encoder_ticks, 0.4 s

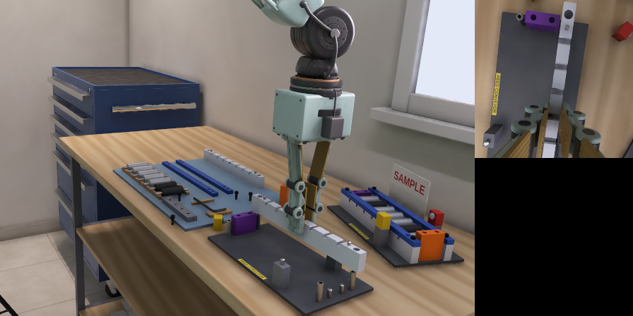R joints 20 70 58 0 52 71, 993 -354 85, 0 0 -100, 100 -1 0, 15. Torso joints 264. Base. Camera 421 -951 429, 55 79 -27, 83 -56 6
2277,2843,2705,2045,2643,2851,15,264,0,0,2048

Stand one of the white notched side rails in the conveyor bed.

2277,2847,2703,2047,2641,2850,7,264,0,0,2048
